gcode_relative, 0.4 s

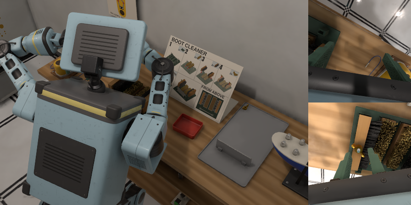R 503 130 903, 0 1 -100, 17 -99 -1, 36. L 359 281 947, -1 0 -100, 0 100 0, 110. Base. Camera -525 -587 1955, 62 31 -72, 43 -90 -3

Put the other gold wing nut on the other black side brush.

T1 G91 G1 X-14.2 Y-72.4 Z32.5 A0.3 B-0.6 C-5.1 S36.1
